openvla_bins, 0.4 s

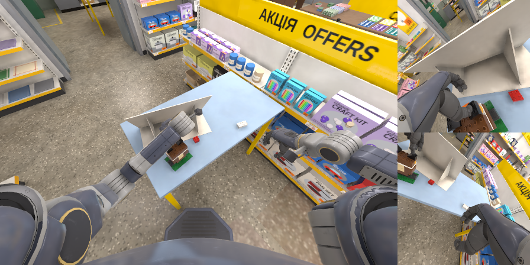R 300 67 594, 0 55 83, -34 -78 52, 47, tips 15 16 124, 23 77 125, 7 78 126, -10 41 66, -21 39 60. L -119 11 714, 2 56 83, 68 60 -42, 41, tips 14 -20 124, 23 -75 125, 7 -75 126, -10 -41 66, -21 -39 59. Base. Head 0 56. Camera 1512, 0 -56 -83

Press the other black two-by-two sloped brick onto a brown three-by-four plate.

128 128 128 128 128 128 127 128 128 128 128 128 128 128 128 128 128 128 128 128 128 128 127 123 123 128 128 128 120 129 129 128 128 128 128 128 128 128 128 128 128 128 128 128 128 128 128 128 128
